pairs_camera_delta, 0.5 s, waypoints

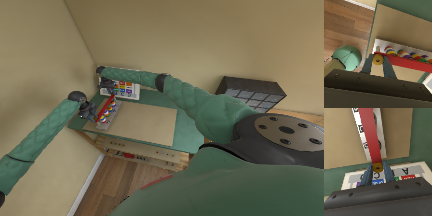R -444 -134 967, -1 64 77, -99 -11 8, 29. L -494 78 789, -1 64 77, 16 -76 64, 28. Base. Camera 1618, 1 -64 -77

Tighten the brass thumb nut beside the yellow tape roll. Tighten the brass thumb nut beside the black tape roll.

R: position x=+0 y=+1 z=+0 rotation rx=-0.5 ry=+37.7 rz=+45.5 grip=-11 | L: position x=+1 y=+0 z=+1 rotation rx=-0.5 ry=+38.2 rz=+45.1 grip=-11 | base forward=+0 left=+0 turn_left=+0.0
